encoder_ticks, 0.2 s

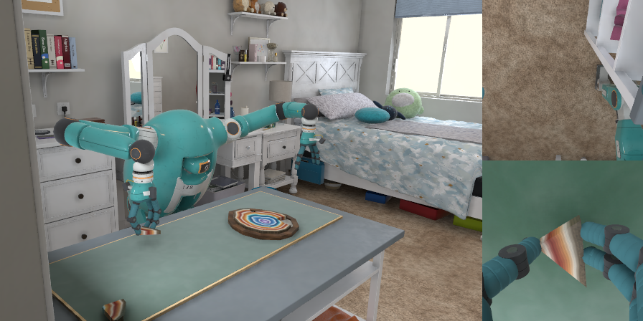R joints 122 110 -94 108 -78 83 99, 448 -458 64, 2 -3 -100, -25 97 -3, 31, tips 0 -26 146, 12 22 146, -12 23 147. L joints 58 106 -16 112 -73 95 -57, 428 406 110, 0 0 -100, 0 -100 0, 126, tips 0 75 145, 12 -74 147, -12 -74 147. Torso joints 343. Base. Camera 1456 -1085 575, -67 70 -25, 71 70 2
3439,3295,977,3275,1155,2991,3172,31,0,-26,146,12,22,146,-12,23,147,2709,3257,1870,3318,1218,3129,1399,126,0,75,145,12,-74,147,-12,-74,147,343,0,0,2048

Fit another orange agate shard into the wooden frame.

3533,3225,904,3334,1149,2983,3283,16,0,-14,142,12,14,144,-12,12,144,2708,3258,1869,3318,1218,3127,1398,126,0,75,145,12,-74,147,-12,-74,147,343,0,0,2048
